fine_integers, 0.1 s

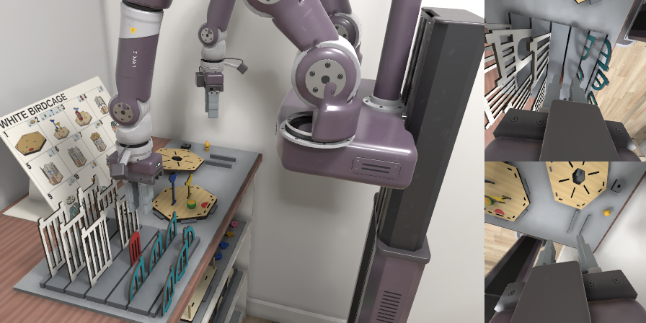R 398 -217 209, 1 0 -100, 50 -87 0, 40. L 404 217 145, -1 -1 -100, -100 0 1, 20. Base. Camera 29 847 625, 22 -86 -46, -96 -27 4
39778,-21681,20934,30346,8077,98,4008,40397,21722,14465,22133,-22115,58,2018,0,0,0

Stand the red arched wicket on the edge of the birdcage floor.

39765,-21654,20940,30344,8075,93,4008,40471,25041,13177,22185,-22161,-43,2018,6,1,0
